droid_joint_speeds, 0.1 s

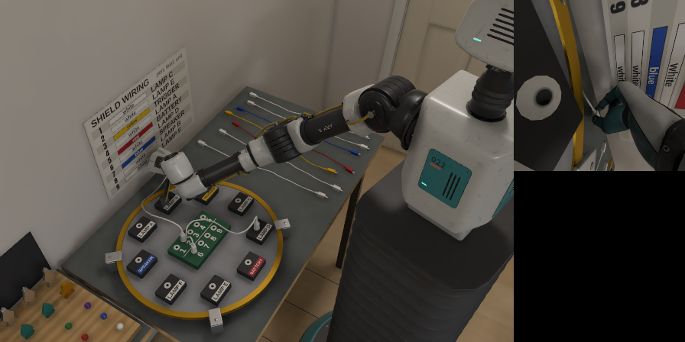R joints 6 45 47 -8 -63 46, 222 -765 22, -58 -27 -77, 42 -91 0, 0, tips 14 37 124, 16 58 126, 7 44 65, -10 41 57, -21 40 52. Torso joints 433. Base. Camera 762 204 1142, -48 -50 -72, -72 69 0

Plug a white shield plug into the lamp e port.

[-0.28, 0.29, 0.68, 0.38, -0.50, -0.04, 1.00, 0.002, -0.031, 0.011, 0.000, 0.030, 0.010, 0.000, 0.010, 0.001, 0.000, 0.000, 0.000, 0.000, 0.000, 0.000, 0.000, 0.000, 0.000, 0.00]
